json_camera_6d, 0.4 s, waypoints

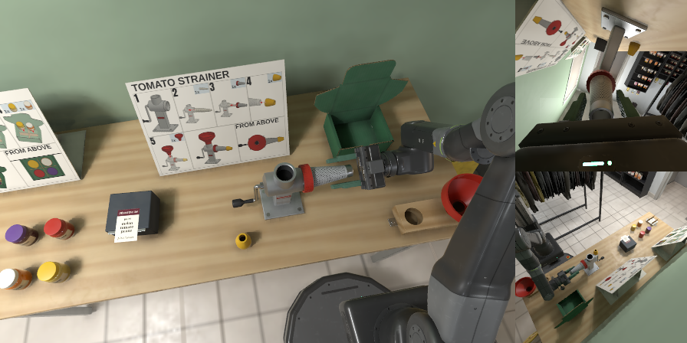R 197 5 758, -98 17 -5, 17 99 -1, 55. Base. Camera 844, -3 -42 -90
{"arm": {"position": [0.197, 0.005, 0.758], "rotation": [-0.048, 0.022, 0.999, 0.171, 0.985, -0.014], "gripper": 0.055}, "base": [0.000, 0.000, 0.000]}

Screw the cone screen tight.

{"arm": {"position": [0.197, 0.006, 0.759], "rotation": [-0.049, 0.015, 0.999, 0.171, 0.985, -0.006], "gripper": 0.015}, "base": [0.000, 0.000, 0.000]}
